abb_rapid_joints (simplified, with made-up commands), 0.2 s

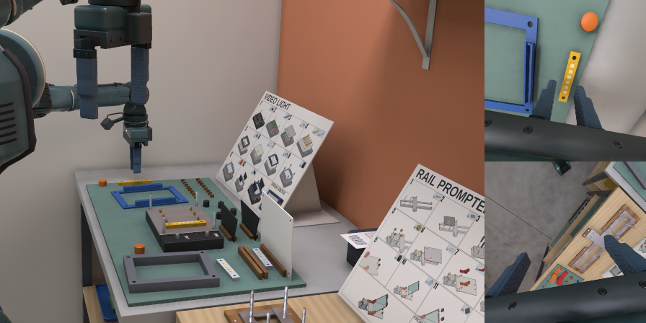R joints 143 59 -103 109 -53 112 -100, 333 -269 444, 0 0 -100, 43 90 0, 110. L joints -12 68 24 60 67 -88 -19, 278 711 60, 1 -1 -100, -29 96 -1, 28. Torso joints 436. Base. Camera 431 -1147 620, 8 96 -28, 100 -7 4
T_ROB_R: MoveAbsJ [143.0,58.8,-102.7,109.2,-52.7,111.6,-100.2], v10, fine, tool0;
T_ROB_R: g_MoveTo 110.0;
T_ROB_L: MoveAbsJ [-12.5,68.4,24.2,60.3,67.2,-88.5,-19.2], v10, fine, tool0;
T_ROB_L: g_MoveTo 27.8;
Set_torso [436.5];
Set_base [0.0,0.0,0.0];

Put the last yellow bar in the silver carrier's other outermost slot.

T_ROB_L: MoveAbsJ [-11.5,68.7,23.0,59.3,66.9,-88.0,-19.5], v30, fine, tool0;
Set_base [0.0,-0.1,0.0];
